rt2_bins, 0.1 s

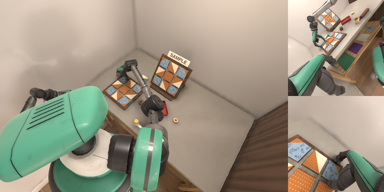R 627 66 37, -1 -5 -100, 54 84 -5, 62, tips 15 8 124, 24 85 125, 6 85 125, -10 43 56, -22 42 51. L 323 313 82, 0 -1 -100, -62 78 -1, 74, tips 15 -2 124, 24 -91 126, 7 -92 126, -10 -40 66, -21 -39 59. Base. Camera -46 -207 890, 53 9 -85, 16 -99 -1

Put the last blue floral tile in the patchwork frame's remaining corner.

0 128 128 133 128 128 128 58 128 128 128 128 128 128 128 128 128 128 129 128 128 128 130 128 128 128 128 128 128 57 128 128 128 128 128 128 128 128 128 128 128 128 128 128 128 128 128 128
